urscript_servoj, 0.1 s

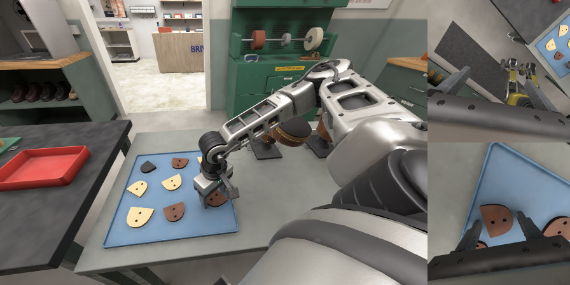R joints 97 57 -123 128 -105 67 -113, 320 -217 798, 0 0 -100, -11 99 0, 71. L joints 1 131 29 101 138 -105 28, 313 323 1198, 0 0 -100, 0 -100 0, 110. Torso joints 363. Base. Head -38 40. Camera 107 -52 1246, 61 -47 -64, -61 -79 0
servoj([1.6879, 0.9934, -2.1460, 2.2396, -1.8296, 1.1612, -1.9660]) # right
rq_move(90) # right
servoj([0.0163, 2.2856, 0.5099, 1.7570, 2.4032, -1.8283, 0.4890]) # left
rq_move(0) # left
set_torso([0.363])
set_base([0.000, 0.000, 0.0000])
set_head([-0.6578, 0.6953])

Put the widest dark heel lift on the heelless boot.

servoj([1.6885, 0.9943, -2.1459, 2.2401, -1.8294, 1.1616, -1.9665]) # right
rq_move(136) # right
set_base([0.000, 0.000, -0.0001])
set_head([-0.6573, 0.6936])
